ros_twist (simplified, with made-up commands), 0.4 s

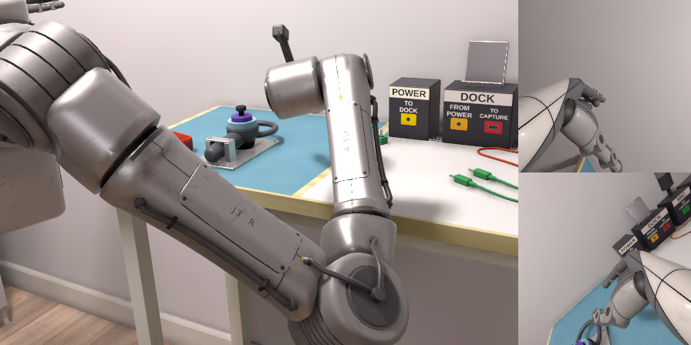R 588 -46 932, 24 93 -29, 96 -28 -8, 27, tips 14 21 134, 17 80 136, 7 47 80, -11 43 71. L 386 531 1107, 84 -54 4, -54 -83 17, 104, tips 9 10 133, 25 -112 135, 6 -113 135, -11 -113 131. Base. Camera -121 -846 1185, 56 75 -36, 78 -62 -7

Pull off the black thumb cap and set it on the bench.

right_twist: {linear: {x: -0.037, y: 0.052, z: -0.009}, angular: {x: -0.26, y: 0.02, z: -0.01}}
right_gripper: {position: 0.027}
right_thumb: {thumb_x: 0.000, thumb_y: 0.000, thumb_z: 0.000}
right_index: {index_x: 0.000, index_y: 0.000, index_z: 0.000}
right_middle: {middle_x: 0.000, middle_y: 0.000, middle_z: 0.000}
right_ring: {ring_x: 0.000, ring_y: 0.000, ring_z: 0.000}
left_twist: {linear: {x: 0.000, y: 0.000, z: 0.000}, angular: {x: 0.00, y: 0.00, z: 0.00}}
left_gripper: {position: 0.104}
left_thumb: {thumb_x: 0.000, thumb_y: 0.000, thumb_z: 0.000}
left_index: {index_x: 0.000, index_y: 0.000, index_z: 0.000}
left_middle: {middle_x: 0.000, middle_y: 0.000, middle_z: 0.000}
left_ring: {ring_x: 0.000, ring_y: 0.000, ring_z: 0.000}
cmd_vel: {linear: {x: 0.000, y: 0.000}, angular: {z: 0.000}}
